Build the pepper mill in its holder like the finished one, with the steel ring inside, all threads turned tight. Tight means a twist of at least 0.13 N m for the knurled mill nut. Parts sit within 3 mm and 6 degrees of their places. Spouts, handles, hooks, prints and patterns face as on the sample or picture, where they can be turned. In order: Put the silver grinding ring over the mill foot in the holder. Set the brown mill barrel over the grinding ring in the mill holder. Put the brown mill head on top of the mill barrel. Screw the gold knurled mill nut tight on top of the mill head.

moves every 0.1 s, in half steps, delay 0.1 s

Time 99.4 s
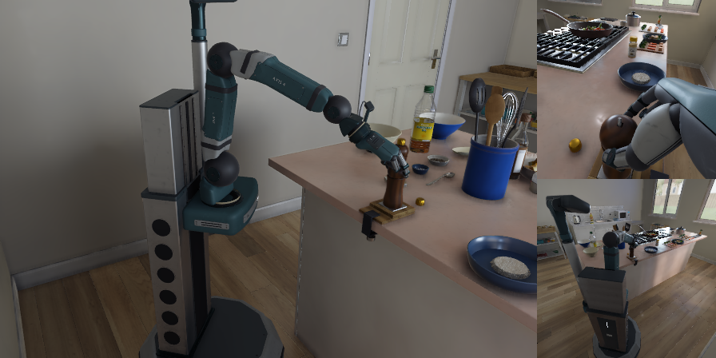C523 R590610523552580529548500412033t516514624i515578625m507545563e468545565

R500468500t500493500m500500506
R501456502496496501500t500496500i500505500m500500506
R504448501491490504500i500501500m500500506
R509456504485484509500t500501500m500499505
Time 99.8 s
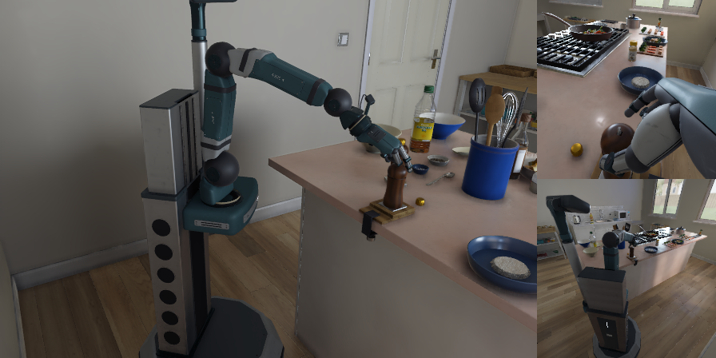C523 R590604524552581528549499413044t515507624i515587626m507544568e466545565

R514466508481478511500m500499504
R520474509479476511500
R524478512477474509500
R525482515477474509500m500500501
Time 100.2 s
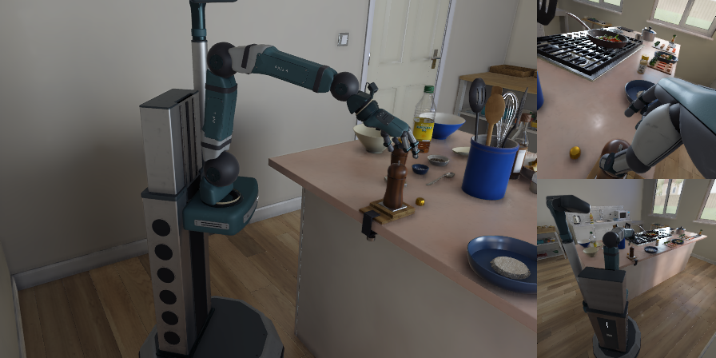C523 R592596525541588524562492422043t516507624i515587626m507543573e468545565

R527484515479474509500
R529488516479474509500
R531494516479474509500
R530500518480474507500
